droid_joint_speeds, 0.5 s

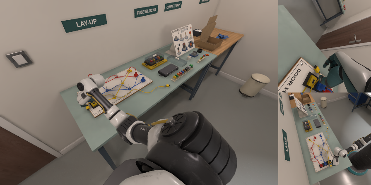R joints 33 7 83 30 -86 -80, 598 -233 92, 37 -22 -90, 27 95 -13, 14, tips 16 26 124, 16 68 125, 6 43 74, -10 40 65, -21 39 59. Torso joints 435. Base. Head -52 45. Camera 42 -68 680, 43 -55 -72, -79 -62 0

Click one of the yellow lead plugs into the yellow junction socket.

[0.58, -0.20, -1.10, -0.44, 0.21, 0.39, 0.79, -0.003, -0.024, 0.006, -0.003, 0.019, 0.004, 0.000, 0.000, 0.002, 0.000, 0.000, 0.003, 0.001, 0.000, 0.003, 0.000, 0.000, 0.000, 0.000, 0.00, 0.00]
